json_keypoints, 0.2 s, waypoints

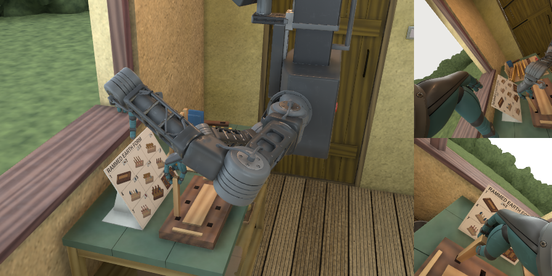R 443 60 215, 0 0 -100, 100 -3 0, 14, tips 15 32 124, 24 61 125, 6 61 125, -10 43 56. L 470 328 578, 13 -23 -97, -48 84 -26, 96, tips 15 12 123, 21 -106 124, 4 -106 125, -13 -107 122. Base. Camera -53 1332 1104, 25 -85 -46, -96 -28 0
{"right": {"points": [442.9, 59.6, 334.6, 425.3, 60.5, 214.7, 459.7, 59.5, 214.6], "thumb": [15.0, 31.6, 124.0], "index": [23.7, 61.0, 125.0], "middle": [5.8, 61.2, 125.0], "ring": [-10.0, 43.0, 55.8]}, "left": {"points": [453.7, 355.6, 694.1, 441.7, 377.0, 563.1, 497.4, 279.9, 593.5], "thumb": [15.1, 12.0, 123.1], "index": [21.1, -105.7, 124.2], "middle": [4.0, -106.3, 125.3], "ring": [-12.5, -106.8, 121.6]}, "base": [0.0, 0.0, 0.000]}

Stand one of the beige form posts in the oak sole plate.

{"right": {"points": [442.9, 59.6, 319.6, 432.2, 60.2, 199.7, 452.8, 59.8, 199.6], "thumb": [17.0, 52.2, 116.7], "index": [22.0, 50.3, 121.2], "middle": [6.0, 51.6, 120.5], "ring": [-10.0, 43.1, 55.7]}, "left": {"points": [455.3, 355.2, 694.7, 442.0, 377.1, 563.9, 498.5, 280.1, 593.4]}, "base": [-0.5, 0.0, 0.000]}
